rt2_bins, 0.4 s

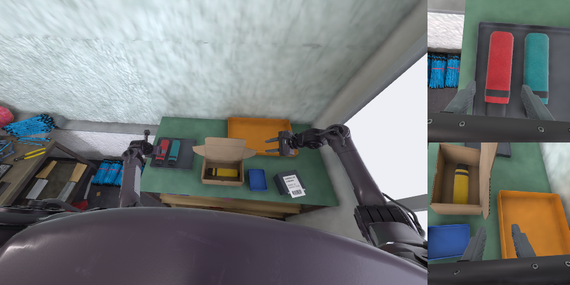R 541 -228 231, 23 60 -77, 95 4 31, 40. L 525 403 84, 40 0 -91, 1 -100 0, 72. Base. Head 6 57. Camera 124 7 875, 54 6 -84, 11 -99 0

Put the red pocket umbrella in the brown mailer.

0 128 128 128 128 128 128 163 141 128 98 128 128 128 89 128 128 128 128 128
